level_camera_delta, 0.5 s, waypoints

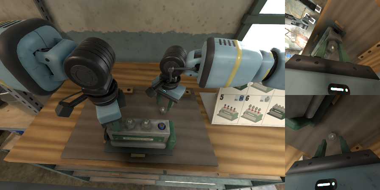R 91 397 301, 0 100 0, -79 0 62, 41. L -88 327 184, 1 100 1, -35 0 94, 38. Base. Head 3 48. Camera 474, 0 74 67, 100 0 0

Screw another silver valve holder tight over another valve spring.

R500501500 L500501500499373500500
